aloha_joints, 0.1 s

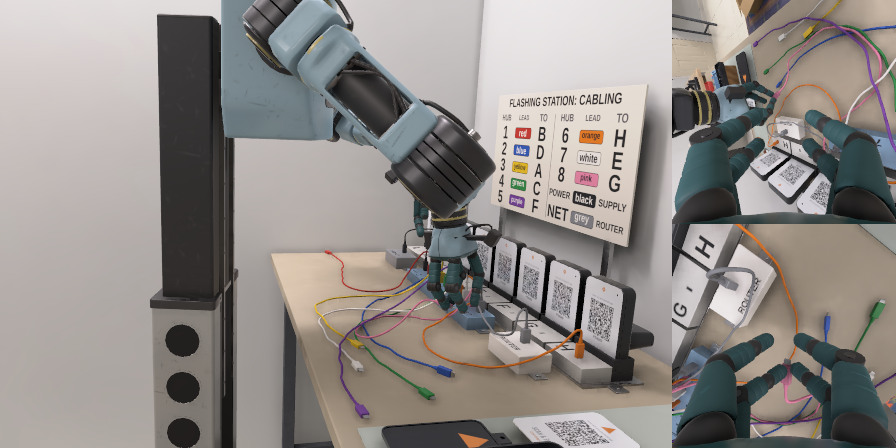R joints 48 28 -88 111 39 -89 -143, 356 -49 107, 17 -5 -98, -68 -73 -9, 20, tips 19 -18 131, 19 18 131, -19 15 131, -19 -4 126. L joints 7 67 -34 129 91 -55 -54, 327 117 214, 0 -71 -71, 0 71 -71, 43, tips 18 30 131, 19 -30 131, -19 -30 131, -19 30 131. Torso joints 841. Base. Camera 148 -995 407, -1 98 -18, 100 2 3
[0.119, 1.167, -0.591, 2.247, 1.586, -0.954, -0.945, 0.38, 0.018, 0.030, 0.131, 0.019, -0.030, 0.131, -0.019, -0.030, 0.131, -0.019, 0.030, 0.131, 0.834, 0.481, -1.528, 1.934, 0.674, -1.548, -2.493, 0.18, 0.019, -0.018, 0.131, 0.019, 0.018, 0.131, -0.019, 0.015, 0.131, -0.019, -0.004, 0.126, 0.841, 0.000, 0.000, 0.000]

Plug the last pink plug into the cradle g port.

[0.119, 1.167, -0.592, 2.247, 1.585, -0.954, -0.944, 0.39, 0.018, 0.030, 0.131, 0.019, -0.030, 0.131, -0.019, -0.030, 0.131, -0.019, 0.030, 0.131, 0.793, 0.518, -1.429, 1.973, 0.760, -1.527, -2.373, 0.18, 0.019, -0.018, 0.131, 0.019, 0.018, 0.131, -0.019, 0.004, 0.127, -0.019, 0.008, 0.119, 0.841, 0.000, 0.000, 0.000]
